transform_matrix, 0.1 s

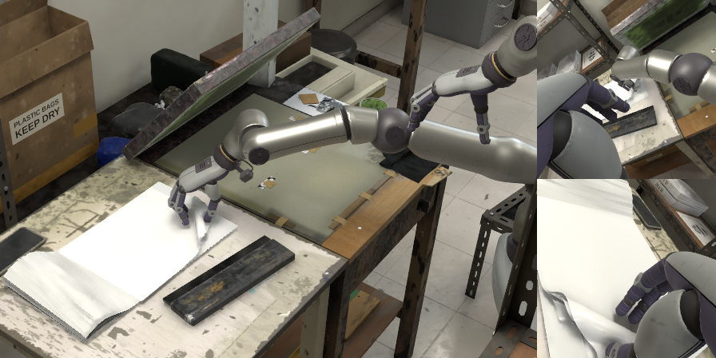R 787 -272 39, 3 3 -100, 100 5 3, 32, tips 17 28 137, 25 76 138, 5 76 138, -14 76 134. L 317 -48 426, 0 0 -100, -86 51 0, 106, tips 17 12 136, 28 -115 137, 6 -116 138, -18 -116 134. Camera 771 1292 1321, -7 -80 -60, -100 6 4
right matrix: -0.051 0.998 0.026 0.787 0.998 0.050 0.034 -0.272 0.033 0.028 -0.999 0.039; gripper: 0.032; thumb: 0.017 0.028 0.137; index: 0.025 0.076 0.138; middle: 0.005 0.076 0.138; ring: -0.014 0.076 0.134
left matrix: -0.510 -0.860 0.000 0.317 -0.860 0.510 0.000 -0.048 0.000 0.000 -1.000 0.426; gripper: 0.106; thumb: 0.017 0.012 0.136; index: 0.028 -0.115 0.137; middle: 0.006 -0.116 0.138; ring: -0.018 -0.116 0.134

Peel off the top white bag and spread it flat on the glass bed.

right matrix: -0.051 0.998 0.026 0.784 0.998 0.050 0.034 -0.272 0.033 0.028 -0.999 0.039; gripper: 0.047; thumb: 0.017 0.020 0.137; index: 0.025 0.083 0.138; middle: 0.005 0.083 0.138; ring: -0.015 0.084 0.134
